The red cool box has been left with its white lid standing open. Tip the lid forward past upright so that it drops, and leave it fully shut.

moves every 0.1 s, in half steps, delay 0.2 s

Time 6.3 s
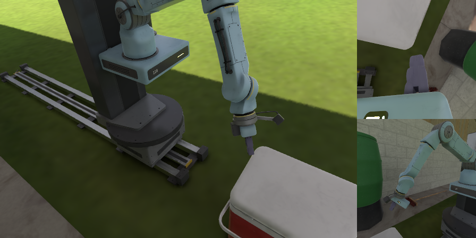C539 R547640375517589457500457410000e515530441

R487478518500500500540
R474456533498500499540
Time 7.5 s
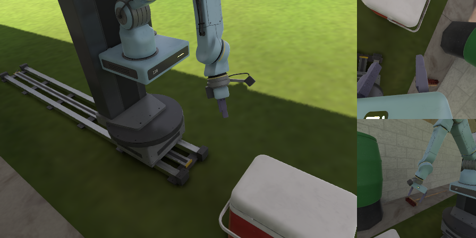C539 R530622398518589457500456410072e507504454

hold
hold
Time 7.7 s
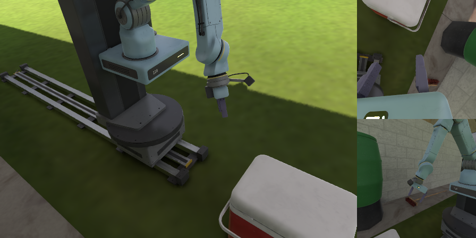C539 R530622398517589457500456410072e507504454

hold
hold
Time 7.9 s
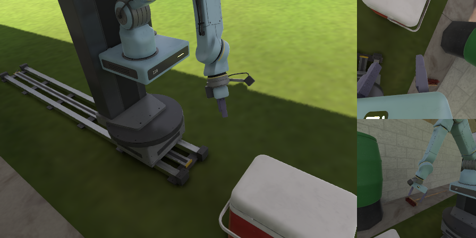C539 R530622398517589457500456410072e507504454

hold
hold
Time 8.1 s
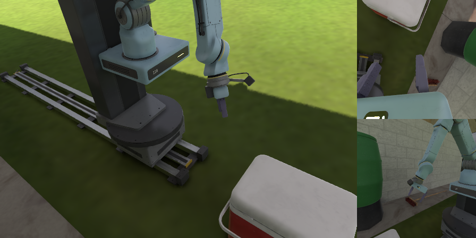C539 R530622398517589457500456410072e507504454

hold
hold
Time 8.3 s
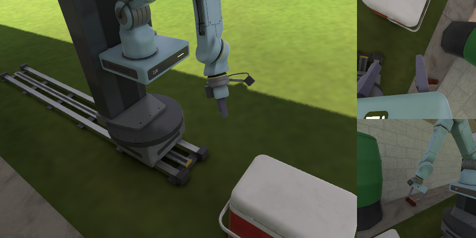C539 R530622398517589457500456410072e507504454

done
